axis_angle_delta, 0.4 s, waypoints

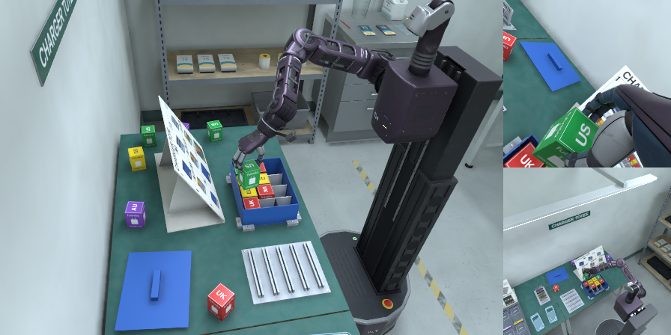R 575 79 235, 3 1 -100, 97 23 4, 46, tips 12 9 104, 20 67 105, 5 68 105, -8 36 47, -18 35 43. Base. Camera 789 956 998, -19 -74 -65, -98 20 6

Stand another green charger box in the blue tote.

position: -7.7 0.8 -6.9; rotation: -0.03 0.01 -1.00 12.7; gripper: 3.1; thumb: 0.2 2.5 -0.5; index: -0.1 -1.3 -0.2; middle: -0.1 -1.3 -0.3; ring: 0.0 0.0 0.0; little: 0.0 0.0 0.0
base: 0.0 0.0 0.0
